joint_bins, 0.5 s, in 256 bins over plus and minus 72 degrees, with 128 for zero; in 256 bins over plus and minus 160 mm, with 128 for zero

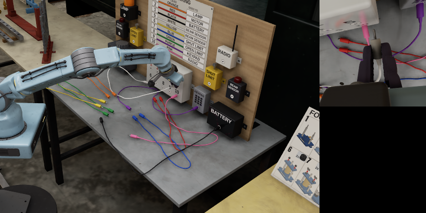R joints 11 61 53 58 -57 58 -23, 787 168 149, 39 31 -87, 62 -79 0, 12. Torso joints 462. Base. Camera 623 -1336 1004, 6 84 -55, 100 -4 5

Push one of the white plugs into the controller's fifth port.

127 128 128 129 128 127 130 0 128 128 128 128
